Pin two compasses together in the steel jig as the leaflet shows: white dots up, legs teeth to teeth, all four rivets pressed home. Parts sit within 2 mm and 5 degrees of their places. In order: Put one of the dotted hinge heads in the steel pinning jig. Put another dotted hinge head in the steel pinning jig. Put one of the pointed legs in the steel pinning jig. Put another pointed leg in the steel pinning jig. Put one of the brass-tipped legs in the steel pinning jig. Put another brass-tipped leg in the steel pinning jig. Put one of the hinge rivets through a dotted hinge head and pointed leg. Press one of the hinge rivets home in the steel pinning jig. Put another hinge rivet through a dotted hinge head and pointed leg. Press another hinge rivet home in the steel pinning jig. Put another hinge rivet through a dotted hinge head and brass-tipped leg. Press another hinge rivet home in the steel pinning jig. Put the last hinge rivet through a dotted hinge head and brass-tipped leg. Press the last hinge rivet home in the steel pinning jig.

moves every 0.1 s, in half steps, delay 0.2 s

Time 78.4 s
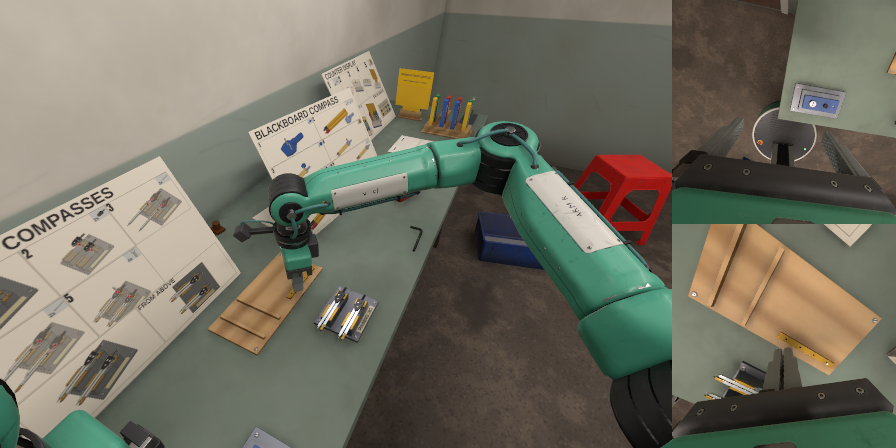C538 R474637372500600500467500594003e566569382 L454590259501600500546500589110e439547168

R470510498500428503500
R486512500501442501500
R494508500501458501500
R499502499500478500500
hold
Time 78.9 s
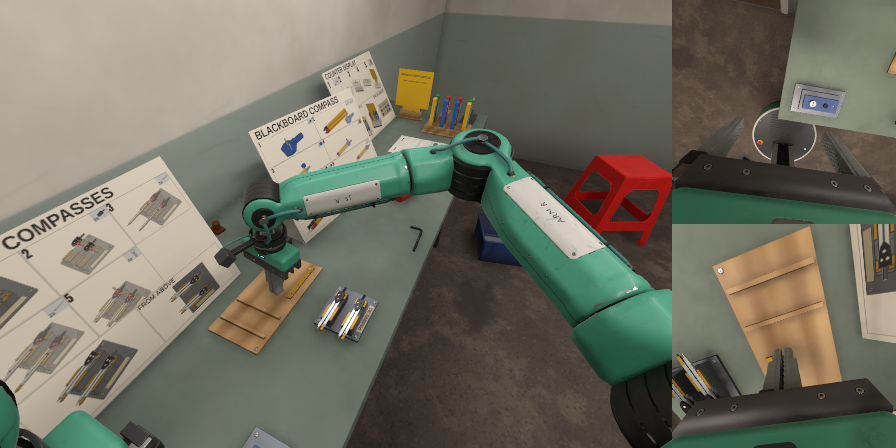C538 R464640372499600500416499554003e557571380 L454590259501600500546500589110e439547168

hold
hold
R503506500
R503512500
R503512500
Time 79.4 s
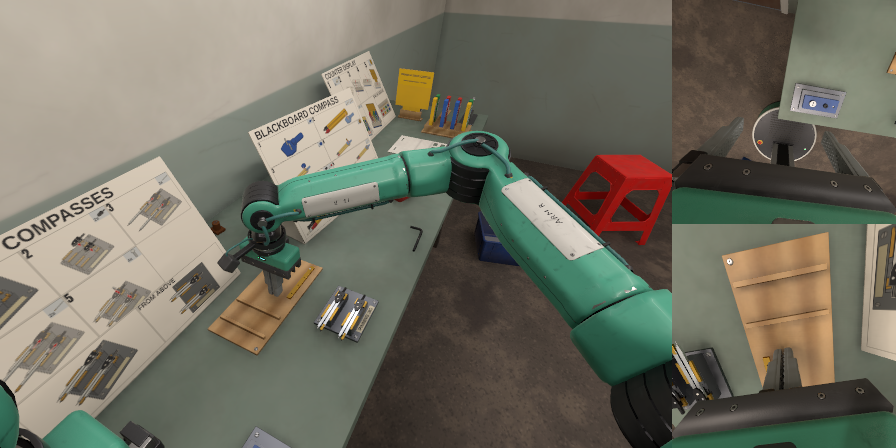C538 R463641372499600500411499546003e556572380 L454590259501600500546500589110e439547168

R501506499500500500510
R501500499501500499508
hold
R501492499
R501486499
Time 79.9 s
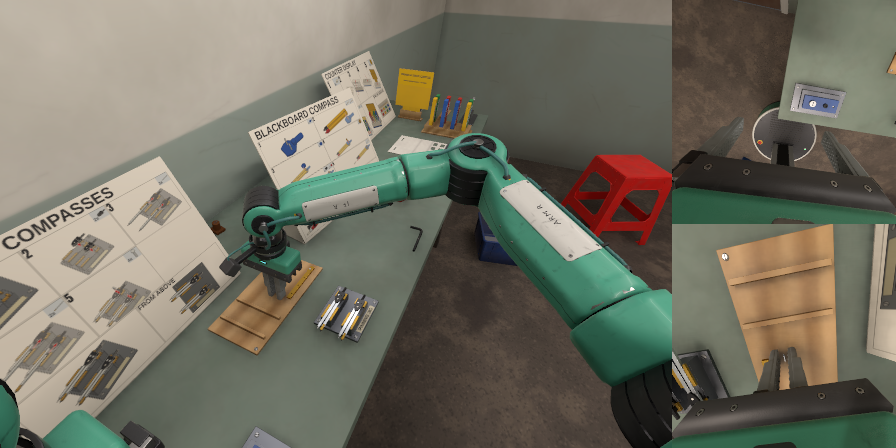C538 R464643372500600500411500546011e556573380 L454590259501600500546500589110e439547168

R500480497
R500478497
R501484499
hold
hold
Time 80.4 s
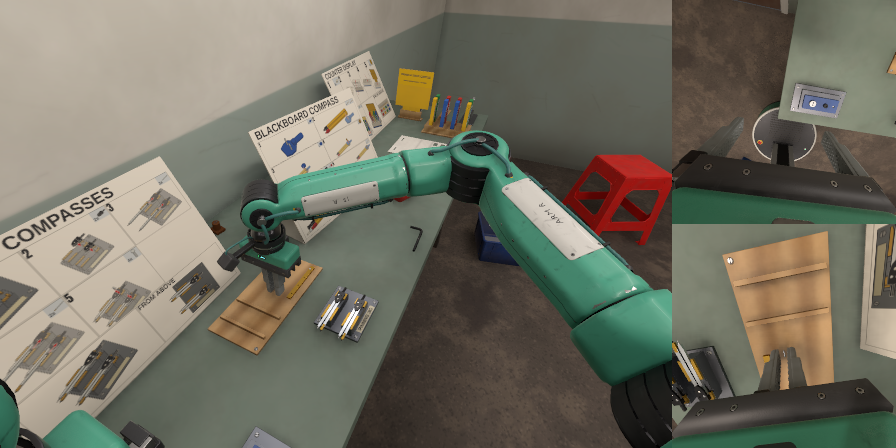C538 R464639372500600500411500546011e556571380 L454590259501600500546500589110e439547168

hold
R501496499500520500500
R501494499499542501500
R501494499501560501500e497490497
R501494499500574500500
R500492497500584500500
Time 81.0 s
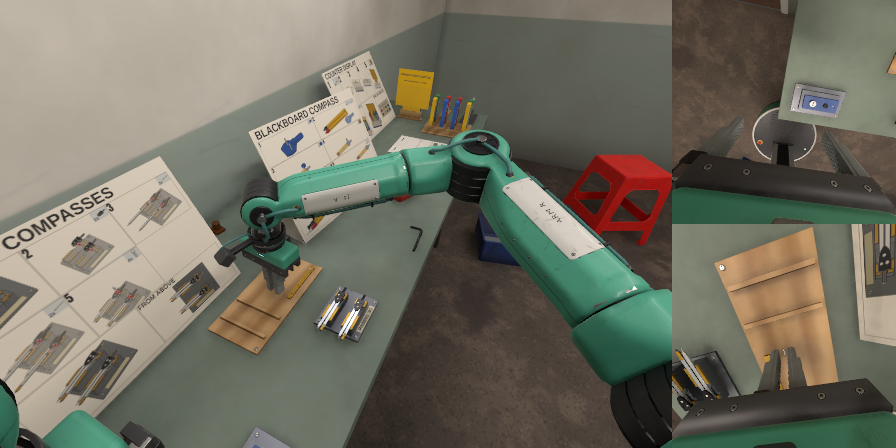C538 R464639372499600500423500564011e557570380 L454590259501600500546500589110e439547168

R501494499500590500500
R501494499500592500500e493490496
R503496500500592500500
R501494499501590499500
R503496497501590499500e492488494
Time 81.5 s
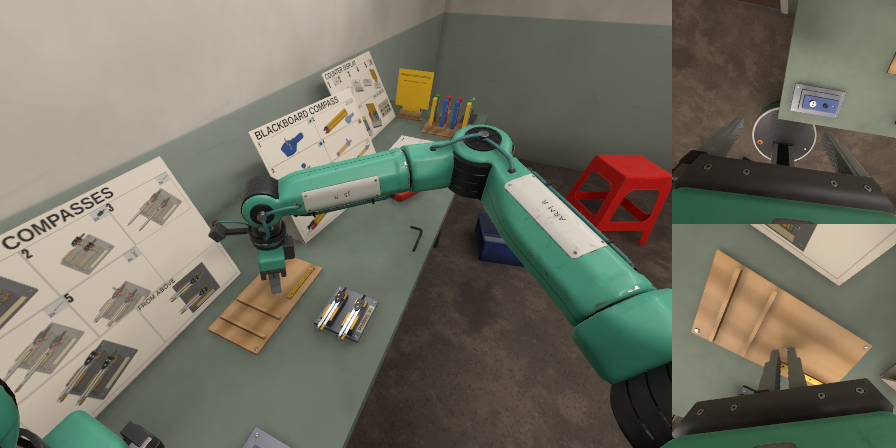C538 R464638372499600500486500599011e557568379 L454590259501600500546500589110e439547168

R501496499501590501500
R501496499501590501500
R501496499500592500500
R501496499499590499500e490486493
R501498499496588498500
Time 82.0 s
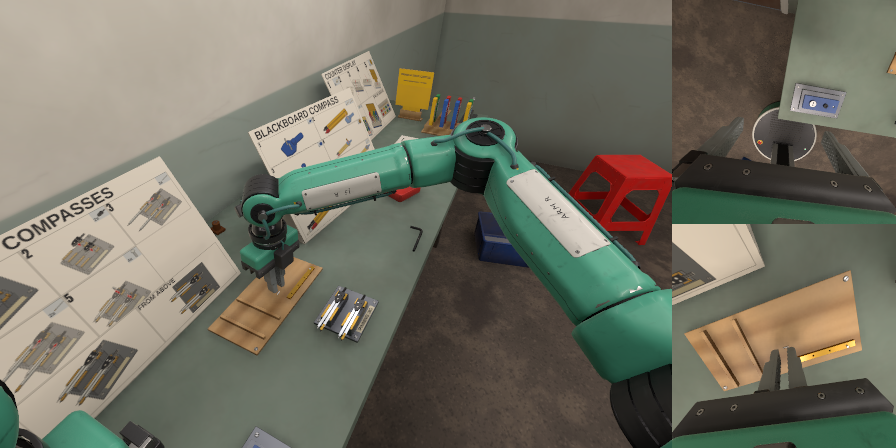C538 R464638372499600500566500575011e557565379 L454590259501600500546500589110e439547168

R501498499493586498500
R503498497483580497500
R501498499475572499500
R501500499466564505500
R501502499459552509500
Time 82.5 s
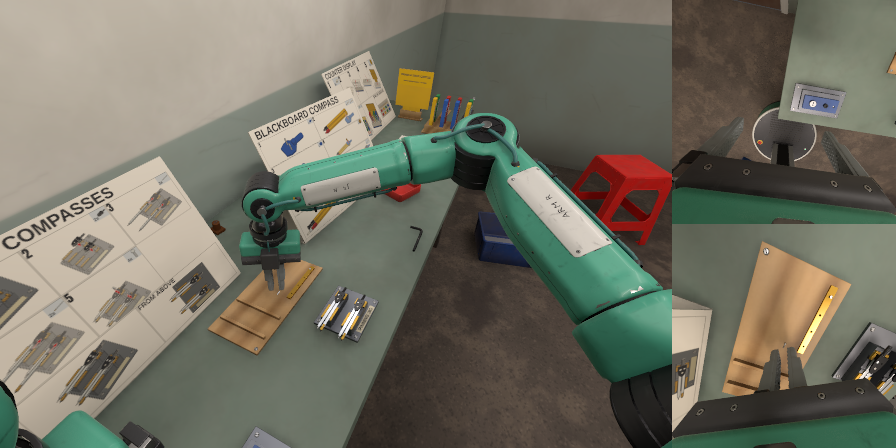C538 R464637372498600490600501495011e558565379 L454590259501600500546500589110e439547168

R503500500454540513500
R501500499454528519500
R501500499457516519500
R501500499463506519500
R501500499471500516500e508530506
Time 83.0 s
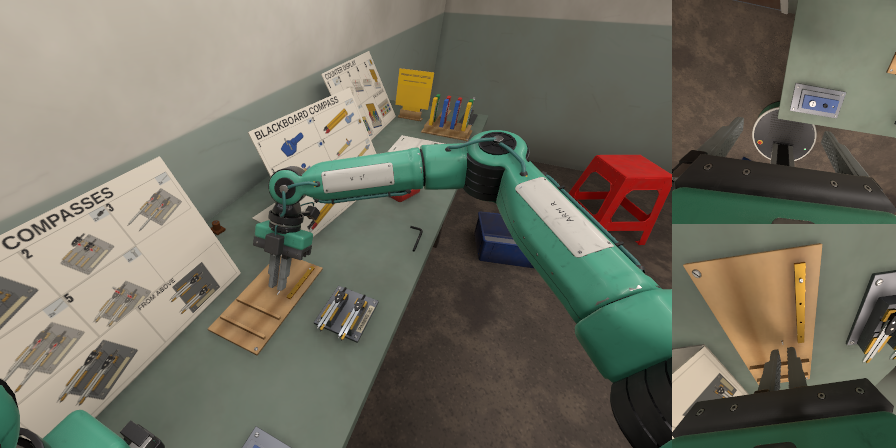C538 R464638373478587456590500456011e569576384 L454590259501600500546500589110e439547168

R503502497480498511500
hold
hold
R500496497500500500500
hold
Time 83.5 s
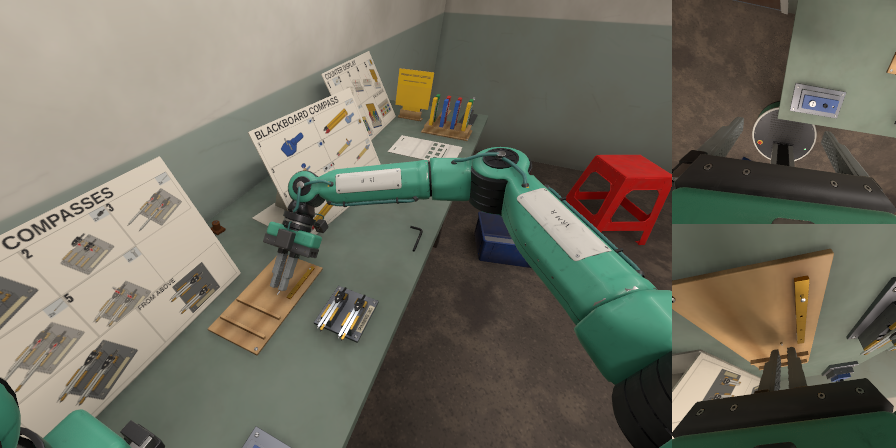C538 R465639373470574440589500455011e571581385 L454590259501600500546500589110e438546168

R500498497
R499504496
R497508494501502501500
R499510496
R502508496500500500500
R501504499
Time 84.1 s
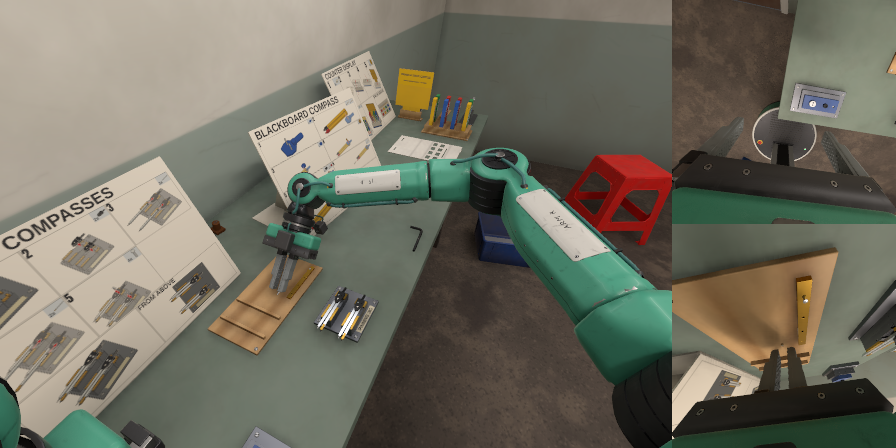C538 R464640372469574441589501455011e571581385 L454590259501600500546500589110e438546168

hold
R500498497
R502498496500500500489
hold
hold
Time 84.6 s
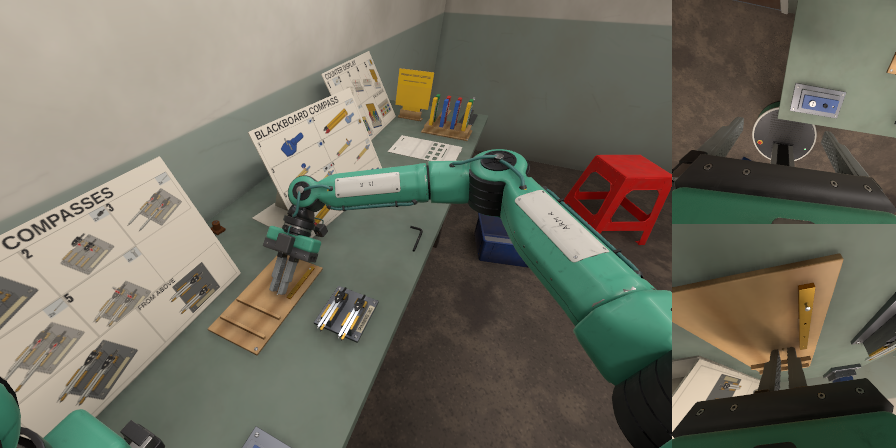C538 R464642372469574441589501455011e571582385 L454590259501600500546500589110e438546168

hold
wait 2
R500492497
R500488497503500500500
R496486493513500493500
R492488488524500488500
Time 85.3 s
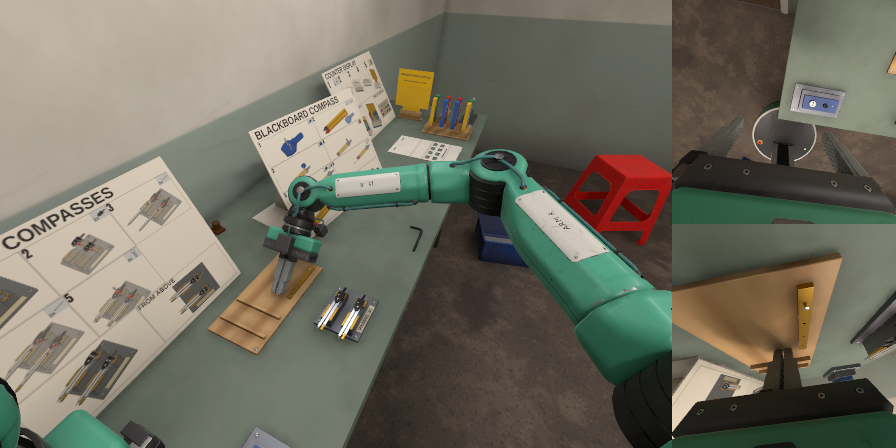C538 R464641372469574441589501455002e571582385 L454590260501600500546500589110e438546168

R489490486529500487500
R489494486529500487500
R489498486529502484500
R489498486529502484500
R490498487530500485500
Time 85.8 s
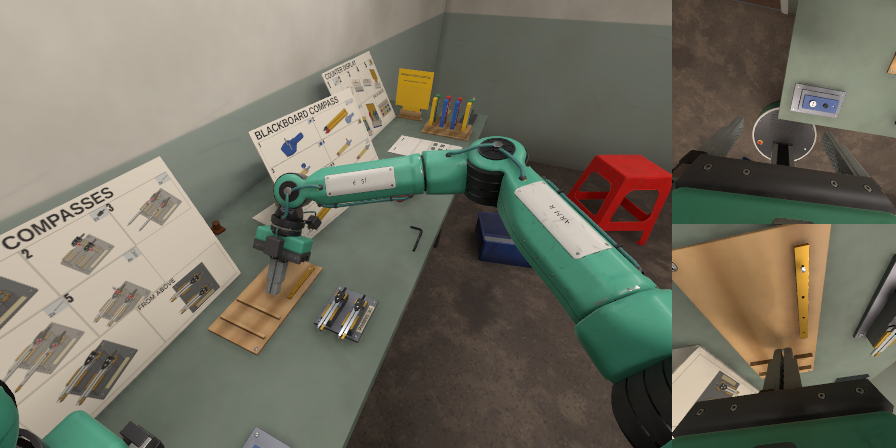C538 R462639370477587456589501455002e566574383 L454590259501600500546500589110e438546168

R490496487529500487500
R489496486529500487500
R489498486530500485500e447462470
R490498487530500485500
R490496487526500487500e451480472
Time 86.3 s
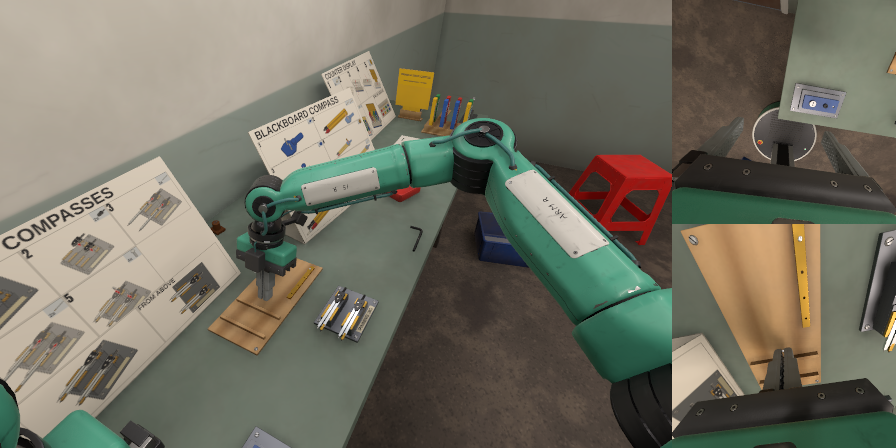C538 R458639367490598482589501454002e555565378 L454590259501600500546500589110e438546168

R495498491517500492500e469498485
Re486502494
hold
hold
R500502494499500501507
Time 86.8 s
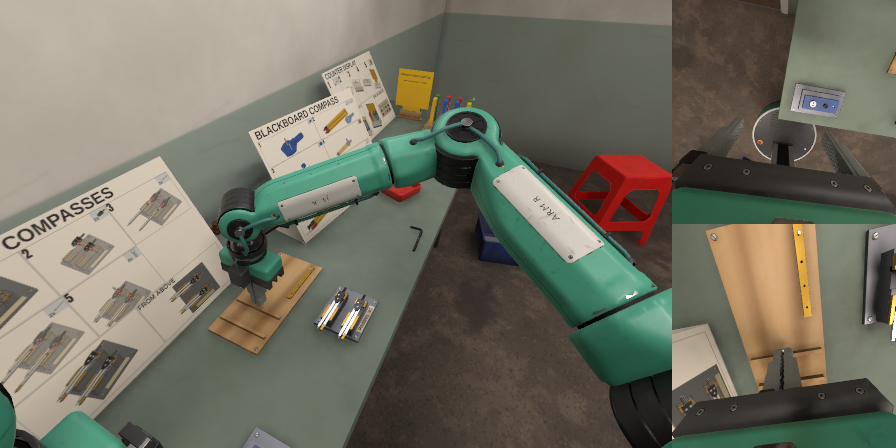C538 R456639365499600501589501454002e547559373 L454590259501600500546500589110e439547168

R499508493
R499508493
R499504493
hold
hold
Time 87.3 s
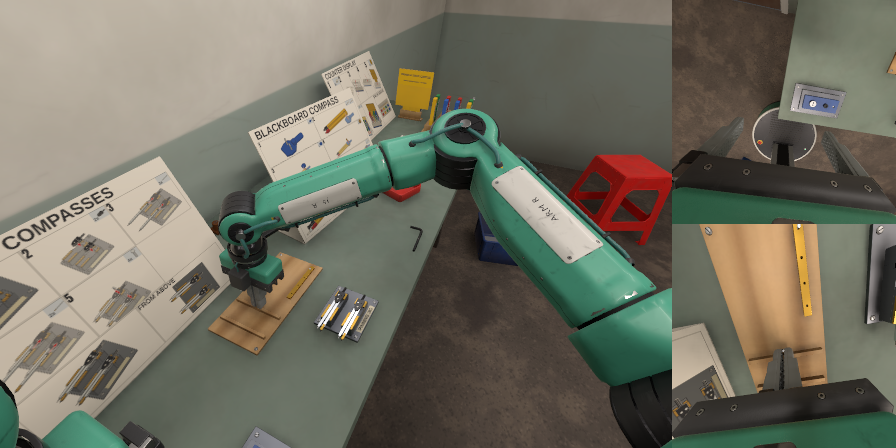C538 R456641364499600500589501454003e546560373 L454590259501600500546500589110e439547168

R501498499
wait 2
R500498497
R500498494
R499498493
hold
R500498494
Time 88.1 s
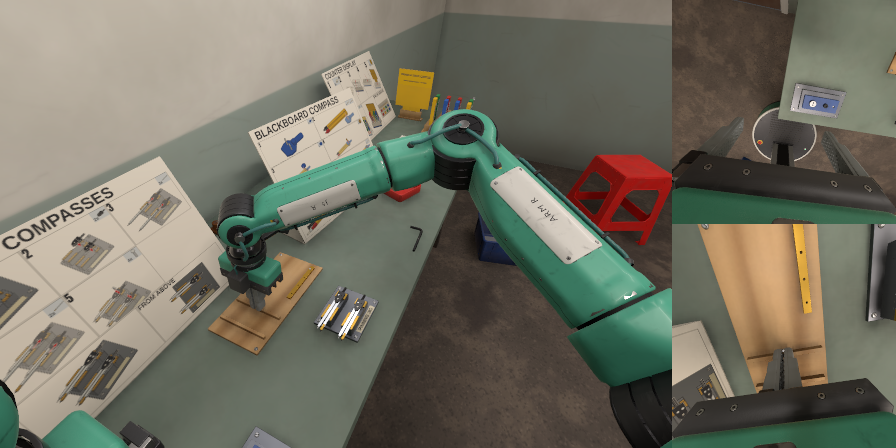C538 R455641363499600500589501454003e546560373 L454590259501600500546500589110e439547168

R499498493
hold
R499498496
hold
hold
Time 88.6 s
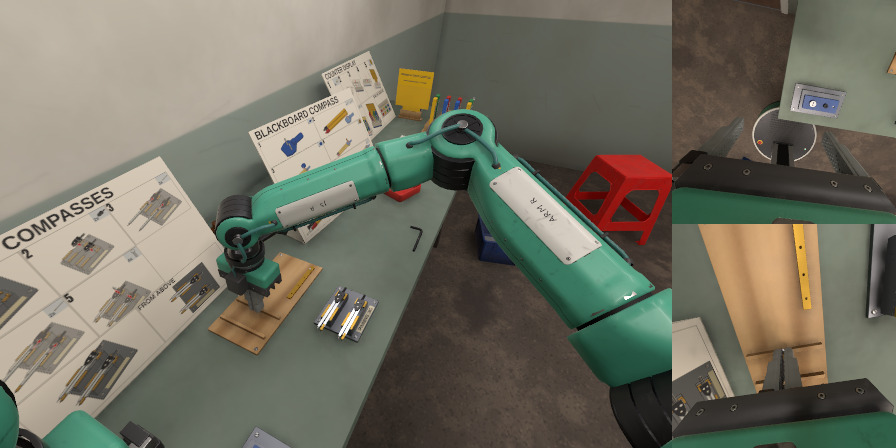C538 R455641362499600500589501454003e545560372 L454590259501600500546500589110e439547168

hold
R502498496
hold
hold
hold
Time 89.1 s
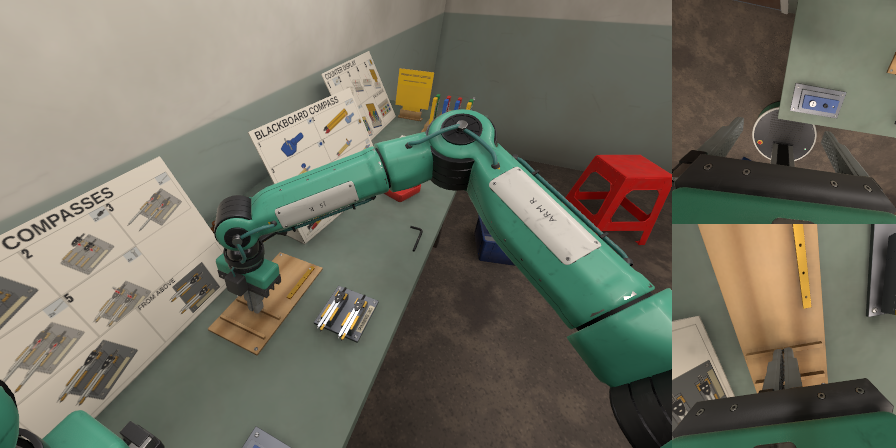C538 R455641361499600500589501454003e545560372 L454590259501600500546500589110e439547168

hold
R503498500500500500490
R503496503
R503490503
R504484502
R506476500
R510470499500496500500
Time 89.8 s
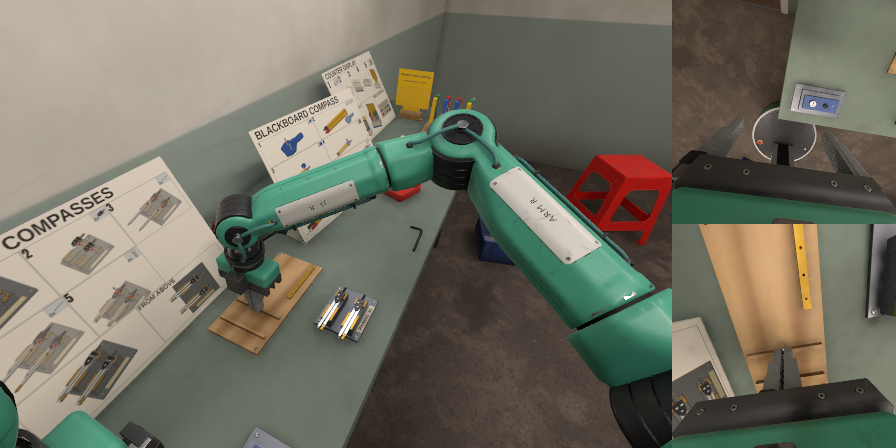C538 R455640362499600500589501454002e546560372 L454590259501600500546500589110e439547168

R535468497500482500500
R567470495500466500500
R588478494499458501500
R595488493497456500500
R598496493497458500500e583508523
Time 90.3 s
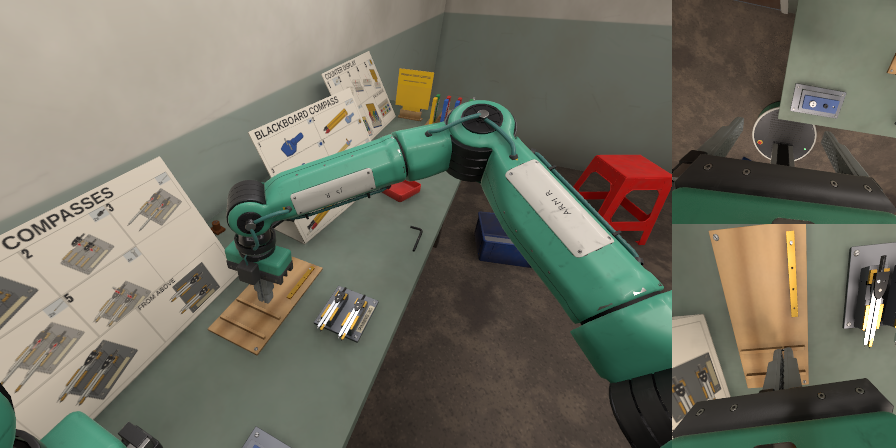C538 R463634362498600500594502467003e554557375 L454590259501600500546500589110e439547168

R598498493499458499500
R601498493499456499500
R598498493497456500500e590546519
R594500494497458500500e586552515
R585504494497460497500
